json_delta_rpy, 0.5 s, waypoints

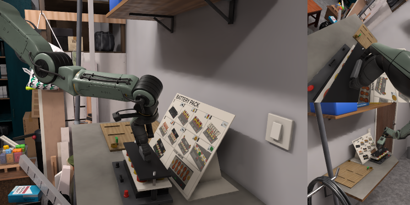R 256 -582 116, 13 -12 -98, 69 72 0, 61, tips 20 1 149, 19 110 150, 8 53 80, -14 50 70. Base. Camera -422 -1006 453, 85 49 -20, 50 -87 2

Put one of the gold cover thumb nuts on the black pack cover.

{"arm": {"position": {"x": 0.3, "y": 0.1, "z": 22.9}, "grip": 0.54, "thumb": {"thumb_x": 0.0, "thumb_y": -0.2, "thumb_z": 0.0}, "index": {"index_x": 0.1, "index_y": 1.2, "index_z": -0.1}, "middle": {"middle_x": 0.0, "middle_y": -0.4, "middle_z": 9.4}, "ring": {"ring_x": 0.0, "ring_y": -1.3, "ring_z": 9.0}}, "base": {"forward": 0.0, "left": 0.1, "turn_left": 0.0}}
